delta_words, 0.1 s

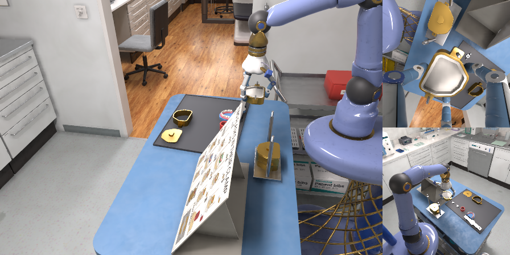R 203 534 972, -1 100 1, -97 -1 23, 76, tips 0 -47 146, 40 23 146, -39 23 146. Base. Camera 779, -2 57 82, 100 4 0

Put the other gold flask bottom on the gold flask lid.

R right 22 up 8 near 53 ccw 1 tipright 1 close 15t500528493i466480487m533480487
